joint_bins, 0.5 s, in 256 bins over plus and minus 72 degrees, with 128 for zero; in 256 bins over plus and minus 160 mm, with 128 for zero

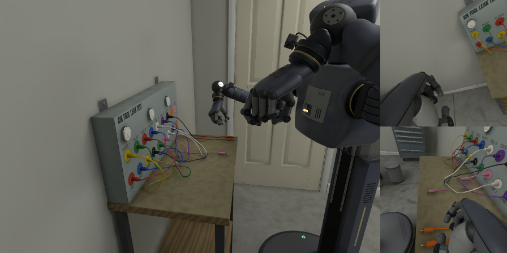R joints -11 56 29 110 100 -97 -16, 344 -378 944, -36 31 -88, 77 63 -9, 12, tips 18 28 106, 17 66 108, 7 43 74, -10 40 66, -21 39 60. L joints 94 68 -53 119 83 -101 46, 457 301 1188, 0 0 -100, -100 1 0, 11, tips 18 -28 106, 17 -66 108, 6 -43 74, -10 -40 66, -22 -39 59. Torso joints 680. Base. Camera 682 734 1369, -13 -93 -35, -99 15 -5

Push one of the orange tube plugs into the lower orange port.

129 132 113 115 137 128 94 32 128 128 128 128 128 128 128 128 128 128 128 128 128 128 128 128 128 128 128 128 128 128 29 128 128 128 128 128 128 128 128 128 128 128 128 128 128 128 128 128 128 128
